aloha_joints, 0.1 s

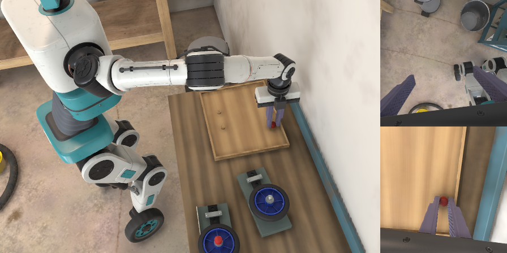R joints -63 129 26 76 -59 56 125, 494 -472 29, 0 0 -100, 87 -49 0, 19. L joints -7 120 24 126 -57 85 -137, 319 315 253, 0 0 -100, 0 -100 0, 128. Torso joints 324. Base. Camera -67 -951 994, 27 53 -80, 81 -57 -10
[-0.118, 2.090, 0.427, 2.196, -0.991, 1.485, -2.397, 1.00, -1.094, 2.247, 0.455, 1.322, -1.023, 0.986, 2.175, 0.15, 0.324, 0.000, 0.000, 0.000]

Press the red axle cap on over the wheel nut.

[-0.119, 2.091, 0.428, 2.196, -0.990, 1.485, -2.398, 1.00, -1.045, 2.229, 0.422, 1.399, -1.053, 0.969, 2.220, 0.07, 0.324, 0.000, 0.000, 0.000]
